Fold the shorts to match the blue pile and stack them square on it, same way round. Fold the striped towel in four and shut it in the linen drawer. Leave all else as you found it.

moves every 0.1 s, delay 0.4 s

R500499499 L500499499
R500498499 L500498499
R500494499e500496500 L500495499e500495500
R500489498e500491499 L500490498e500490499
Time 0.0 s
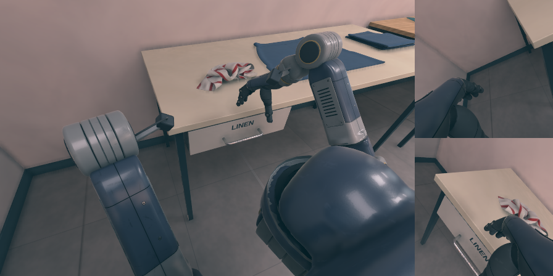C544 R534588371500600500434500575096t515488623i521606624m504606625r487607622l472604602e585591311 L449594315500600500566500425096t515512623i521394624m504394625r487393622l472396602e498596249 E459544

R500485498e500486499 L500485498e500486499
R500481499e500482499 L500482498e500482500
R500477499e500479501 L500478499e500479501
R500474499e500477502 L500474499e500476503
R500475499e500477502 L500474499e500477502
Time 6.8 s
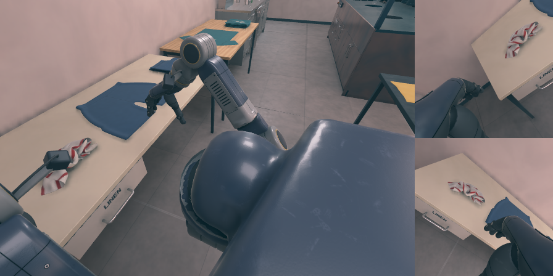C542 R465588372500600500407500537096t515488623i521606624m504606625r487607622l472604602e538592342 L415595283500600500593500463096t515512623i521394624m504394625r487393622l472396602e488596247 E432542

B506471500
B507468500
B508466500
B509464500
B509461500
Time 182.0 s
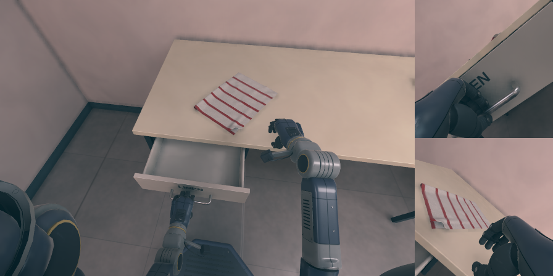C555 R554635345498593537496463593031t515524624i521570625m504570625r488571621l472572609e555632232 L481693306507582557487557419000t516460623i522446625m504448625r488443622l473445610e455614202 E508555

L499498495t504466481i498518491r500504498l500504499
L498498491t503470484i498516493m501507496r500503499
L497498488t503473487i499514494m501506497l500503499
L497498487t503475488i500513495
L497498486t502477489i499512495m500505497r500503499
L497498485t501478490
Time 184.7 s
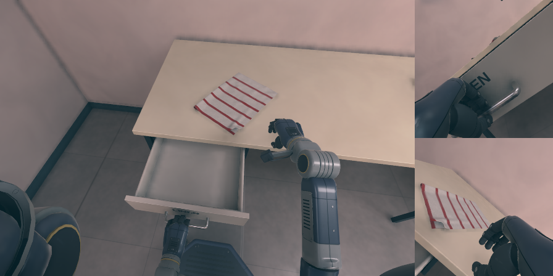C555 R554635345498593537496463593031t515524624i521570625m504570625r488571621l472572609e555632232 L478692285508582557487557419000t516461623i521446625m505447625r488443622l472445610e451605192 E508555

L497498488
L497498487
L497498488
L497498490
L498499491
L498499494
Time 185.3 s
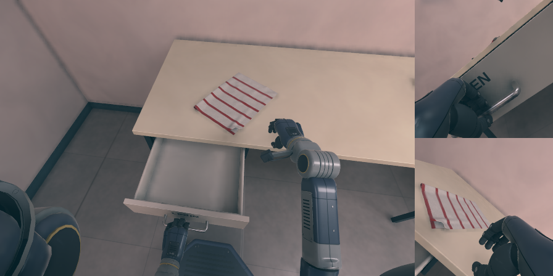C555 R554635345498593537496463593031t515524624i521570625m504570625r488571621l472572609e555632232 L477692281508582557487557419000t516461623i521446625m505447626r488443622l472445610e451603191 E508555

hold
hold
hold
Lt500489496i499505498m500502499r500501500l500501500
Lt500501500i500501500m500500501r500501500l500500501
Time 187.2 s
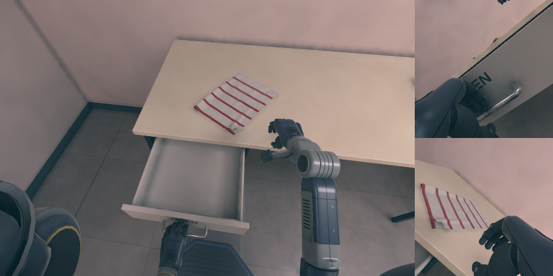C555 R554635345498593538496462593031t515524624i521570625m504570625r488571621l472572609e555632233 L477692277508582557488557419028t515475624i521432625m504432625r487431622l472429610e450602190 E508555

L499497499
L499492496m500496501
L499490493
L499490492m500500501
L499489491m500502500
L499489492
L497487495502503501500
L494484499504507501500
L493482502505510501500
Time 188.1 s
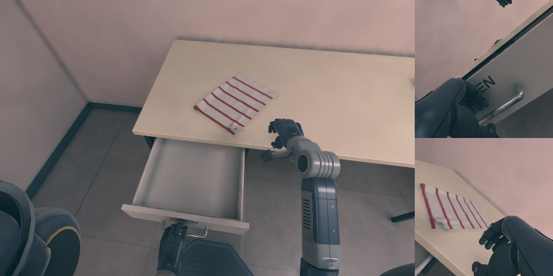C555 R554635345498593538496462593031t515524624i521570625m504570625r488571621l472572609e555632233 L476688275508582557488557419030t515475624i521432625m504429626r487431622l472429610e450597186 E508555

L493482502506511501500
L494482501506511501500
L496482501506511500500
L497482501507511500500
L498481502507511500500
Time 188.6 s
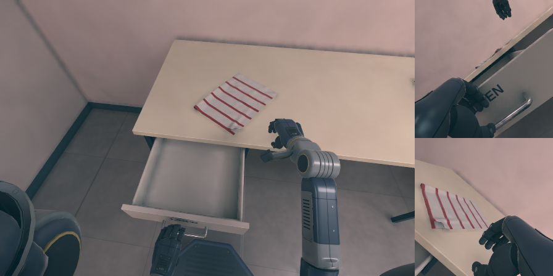C555 R554635345498593538496462593031t515524624i521570625m504570625r488571621l472572609e555632233 L474679274514579560478562424029t515475624i521432625m504431626r487431622l472429610e439593184 E508555

L498481502506512499500
L500480503506512499500
L501480503507512499500
L502480503507512499500
L504479502506512498500
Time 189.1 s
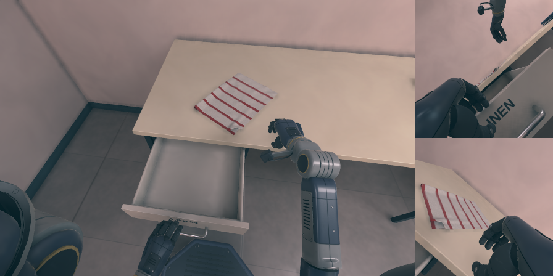C555 R555635345498593538496462593031t515524624i521570625m504570625r488571621l472572609e555632233 L473669275527571565463570439029t515475624i521432625m504431626r487431622l472429610e424590187 E508555

L505478502506512498500
L509486508502506499500
L515499520495496501500
L518507529490490502500
L516508531488489502500
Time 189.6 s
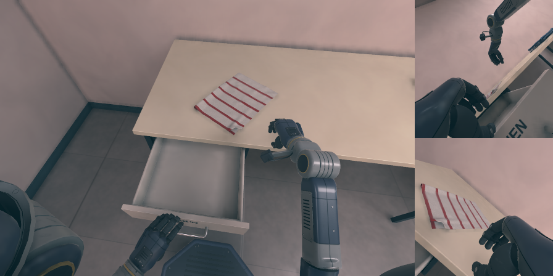C555 R555635345498593538496462593031t515524624i521570625m504570625r488571621l472572609e555632233 L474657276544563564453577457029t515475624i521432625m504431626r487431622l472429610e410588193 E508555

L514505529487489502500
L511503528487490501500
L508501528487491501500
L506498526488491500500
L504495524488492500500
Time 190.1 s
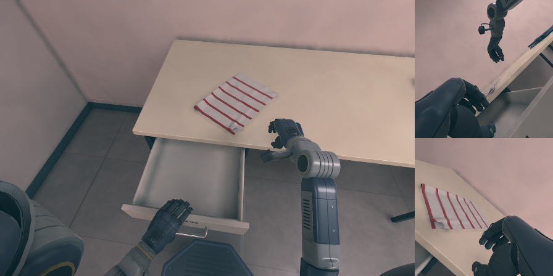C555 R554635345498593538496462593031t515524624i521570625m504570625r488571621l472572609e555632233 L482658289537572559456569443029t515475624i521432625m504431626r487431622l472429610e418596193 E508555

L503494523488493500500
L500492521488494499500
L498490519488495498500
L496488517489495498500
L494487514490495499500
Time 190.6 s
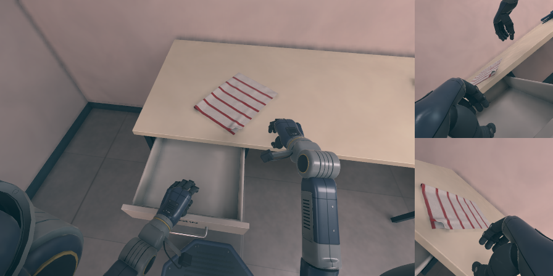C555 R555635345499593538496462593031t515524624i521570625m504570625r488571621l472572609e555632232 L485658303527585545467553421029t515475624i521432625m504431626r487431622l472429610e428606196 E508555

L493485511490496499500
L492484509490497498500
L490483507490498498500
L489482504490499499500
L492484510492502501500
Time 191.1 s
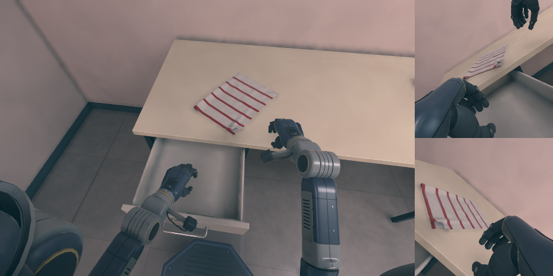C555 R555635345498593537496462593031t515524624i521570625m504570625r488571621l472572609e555632232 L484652312526592529477535409029t515475624i521432625m504431626r487431622l472429610e432615204 E508555

L498488525495507505500
L503490537498510507500
L505490541499511507500
L505490541499511507500
L504490540499512507500
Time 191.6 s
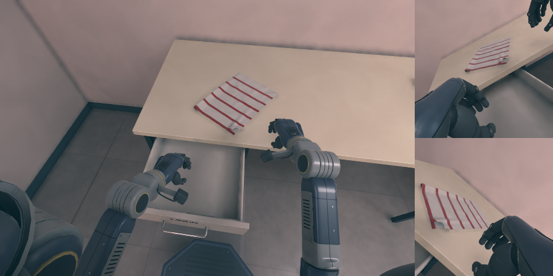C555 R555635345499593538496462593031t515524624i521570625m504570625r488571621l472572609e555632233 L479644318527595513477520405029t515475624i521432625m504431626r487431622l472429610e436625220 E508555

L504489540499512507500
L504489540499511507500
L504490540499511507500
L505490540499511507500
L505489540499511507500
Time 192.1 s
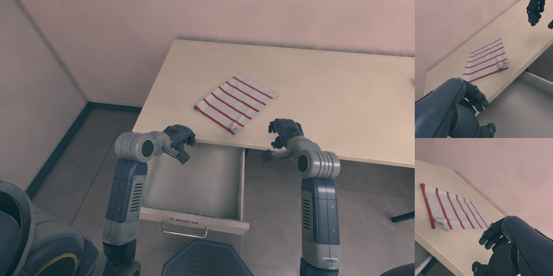C555 R554635345499593537496462593031t515524624i521570625m504570625r488571621l472572609e555632232 L481639340516599505455512412029t515475624i521432625m504431626r487431622l472429610e450632254 E508555

L504489540499511507500
L503492530500509505500
L501496513
hold
hold
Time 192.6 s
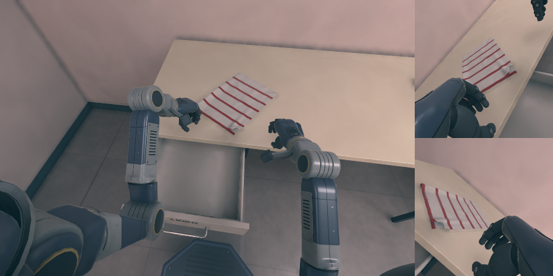C555 R554635344498593537496462593031t515524624i521570625m504570625r488571621l472572609e555632232 L483633362503600500436502423029t515475624i521432625m504431626r487431622l472429610e458624283 E508555

hold
hold
hold
B506498500
B517495499
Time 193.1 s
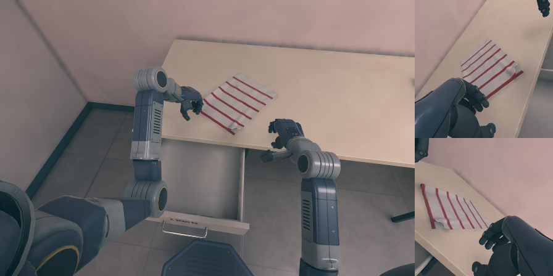C555 R554635344498593538496462593031t515524624i521570625m504570625r488571621l472572609e555632232 L484632368500600500431500427029t515475624i521432625m504431626r487431622l472429610e459622287 E508555

B529491499
B539488499
B547486499
B551485498
B551484498
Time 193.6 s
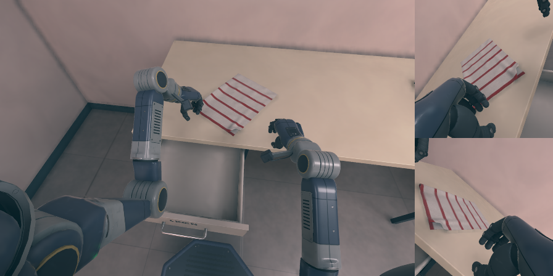C555 R555634345499592538496462592031t515524624i521570625m504570625r488571621l472572609e557632236 L484632369500600501431501427029t515475624i521432625m504431626r487431622l472429610e461622291 E508555

B548485499
B542487499
B534490499
B524493499
B512496500
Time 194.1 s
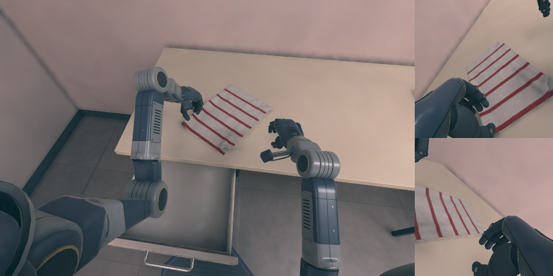C556 R554635344498593537496463593031t515524624i521570625m504570625r488571621l472572609e556632234 L483632368500600500431500427029t515475624i521431625m504431626r487431622l472429610e460622288 E508555

hold
hold
hold
hold
hold
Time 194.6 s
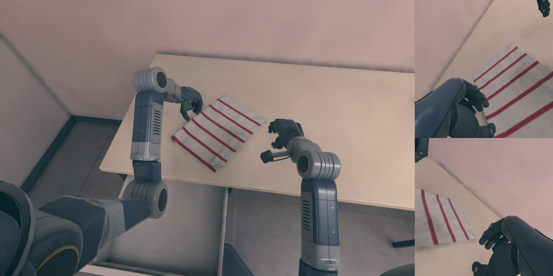C556 R554635343498593537496463593031t515524624i521570625m504570625r488571621l472572609e553632230 L483632367500600500431500427029t515475624i521431625m504431626r487431622l472429610e458622285 E508555

hold
hold
hold
hold
R498501500499501500500t500499500i500501500m500501500r500501500l500502500 L500500501t500501500i500499500r500499499l500499500
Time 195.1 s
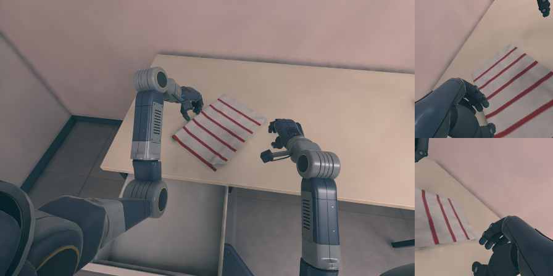C555 R554635344499593537496463593031t515524624i521570625m504570625r488571621l472572609e555632232 L484632368500600500431500427029t515475624i521432625m504431626r487431622l472429610e459622287 E508555

R492506505496505501500t500491500i500508500m500509500r500509500l500509500 L504506508500502500500t500509500i500491500m500491499r500490499l500491500
R485510510493510501500 L508511516500503500500t500510500i500490500m500490499l500490500
R482511513492512501500r500506500 L509514520500504500500m500492500r500492500
R481510514492513502500 L509514520500504500500
R481510514492513502500 L508514520501504500500
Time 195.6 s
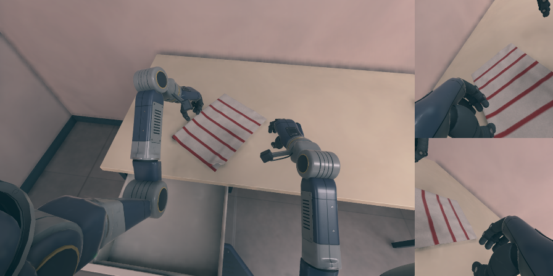C555 R554636345499593536498464593032t515523624i521571625m504570625r487571621l472573610e559632234 L484632369500600500431500427030t515476624i521431625m504431626r487431622l472428610e459621288 E508555

R481510513492513502500 L508513520501504500500
R481510513492513502500 L509513519501504500500
R481510513492513502500 L509514519501504500500
R481510513492513502500 L509514519500503500500
R482511513492512502500 L508513519500503500500
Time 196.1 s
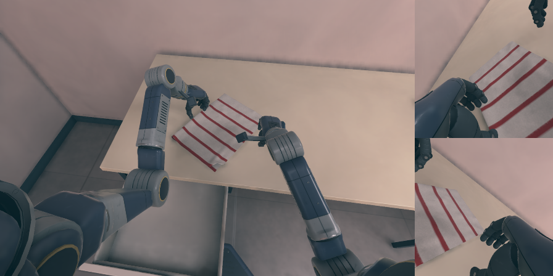C555 R544642352503598521520479596048t515515624i521578625m504578625r487579622l472581610e573627254 L489641380500600500426500433049t515485624i521421625m504421625r487421621l472419610e460616294 E508555

R485513508494510502500 L505514513501503500500
R489515503496507502500 L502516506501502500500
R492515501497506502500 L500516502
R492515501498506502500 L500514502501501499500
R495513501e497497506 L500512502
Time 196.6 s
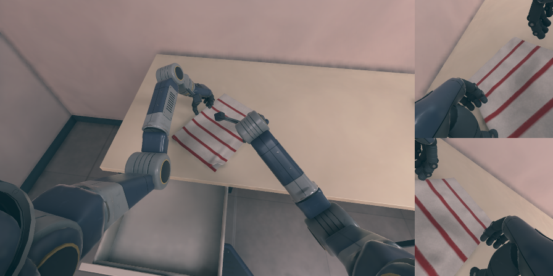C555 R534649358502600505543495590048t515515624i521578625m504578625r487579622l472581610e569620273 L493648391500600499421499438049t515485624i521421625m504421625r487421621l472419610e461609302 E508555

R498509500 L500509500500501500500
R501507499500500500500 L500506499
R501507498 L500506498
R500507499 L500506499
R500506499 L500506499
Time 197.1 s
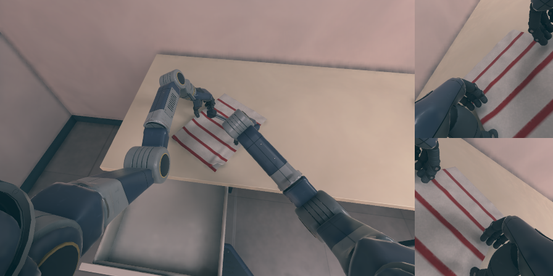C555 R530657359500600500552500585048t515515624i521578625m504578625r487579622l472581610e566619276 L494657393500600500420500440049t515485624i521421625m504421625r487421621l472419610e461608303 E508555

R500504499 L500503499
L500503498
hold
hold
R500503498501500499500t500505500i500495500m500496500r500495500l500496500 L500503498500500500500t500494500i500505500m500505500r500505500l500503500
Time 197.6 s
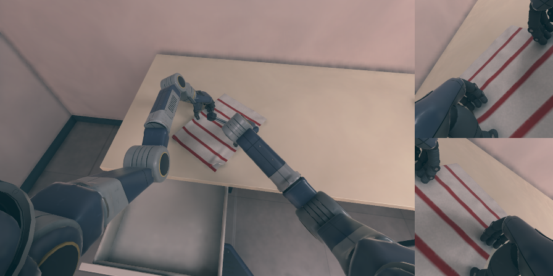C555 R530660360500600501552500585048t515515624i521578625m504578625r487579622l472581610e566619275 L494660393500600500420500440049t515485624i521422625m504422625r487421621l472419610e460607304 E508555

L500503498500500499500
R500503499501500499500t500505500m500496500r500495500 Lm500505500r500505500
Rt500505500i500496500m500496500r500495500l500496500 L500503499500500500500t500495500i500504500m500505500r500505500l500503500
R500504499i500496500m500496500r500495500 L500503499i500504500m500505500r500505500
Rt501500500i500496500m500496500r500495500l500496500 Lt500495500i500504500m500505500r500505500l500503500
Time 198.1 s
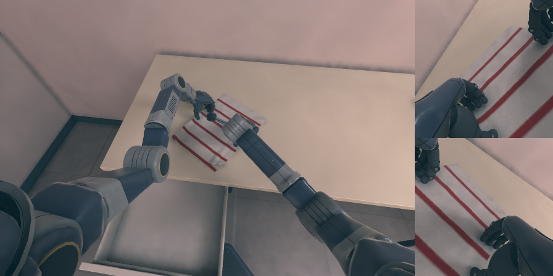C555 R530660360500600501552499585044t515516624i521575625m504575625r487575622l472578610e566620275 L494660393501600501420501440043t515483624i521425625m504425625r487424621l472421610e460608304 E508555

R501504499i500496500m500496500r500495500l500496500 Lt500495500i500504500m500505500r500505500l500503500
Ri500496500m500496500r500495500l500495500 Lt501495500i500504500m500505500r500505500l500503500
Ri500496500m500496500r500495500l500495500 Lt501494500i500504500m500505500r500505500l500504500
Ri500496500m500496500r500495500l500495500 Lt501494500i500504500m500505500r500505500
Ri500496500m500496500r500495500l500494500 Lt501494500i500504500m500505500r500505500l500504500
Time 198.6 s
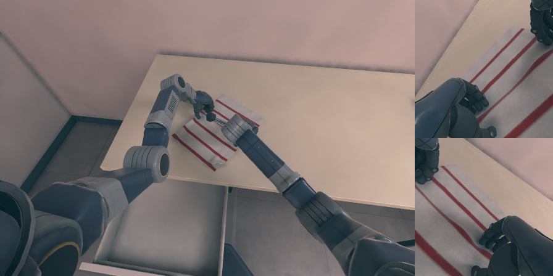C555 R530660360501600502552498585037t514517624i521569625m504570625r488568622l472572610e566620275 L494660394501600501420501440033t514479625i521431625m504432625r487432621l473425610e460608304 E508555

Ri500496500m500496500r500495500l500494500 Lt500494500i500504500m500505500r500505500l500505500
Ri500495500m500496500r500495500l500494500 Lt500494500i500504500m500505500r500505500l500505500
Ri500495500m500496500r500495500l501494500 Lt500494500i500504500m500505500r500505500l500506500
Ri500495500m500496500r500495500l501494500 Lt501493500i500504500m500505500r500505500l500506499
Ri500495500m500496500r500495500l500494500 Lt501493499i500505500m500506499r500505500l500506499
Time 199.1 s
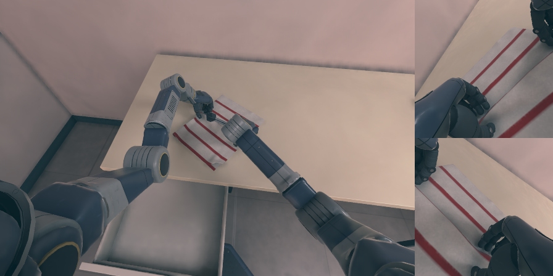C555 R530660360501600502552498585031t514517624i521563625m504564625r487560622l472563610e566620275 L494660394501600501420501440020t515473625i521437625m504439625r487440622l473431610e460608304 E508555

Ri500495500m500495500r500495500l500494500 Lt501492499i500505500m500506499r500505500l500506500
Ri500494500m500496500r500495500l500494500 Lt501492499i500505500m500506500r500505500
Ri500494499m500495500r500495500l500495499 Lt501497499i500506500m500506500r500505500l500505500
Ri500494499m500495500 Li500506499m500500499r500504500l500506500
Ri500495499m500495500 Li500507499l500505500
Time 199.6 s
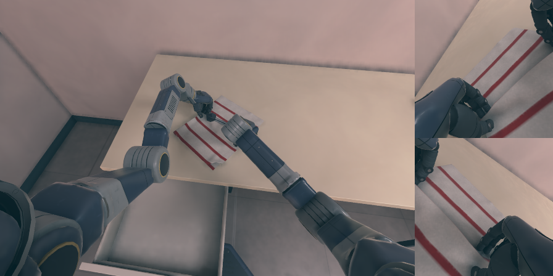C555 R530660360501600502552498585024t514517624i521555626m504558625r487552622l472554610e566620275 L494660394501600501420501440007t514467625i521443626m504446626r487448622l473440609e460608304 E508555

Rm500495500 Lt501489497i500505498m500504498l500506500
Rm500495500 Lt502474491i499512495m501510497
Rt501514499i500497499m500499499 Lt505460481i498519490m501513494
Rt503531493i499489495m500496497 Lt506458477i498521489m501514493
Rt505544485i498481490m501492495 Li497522489
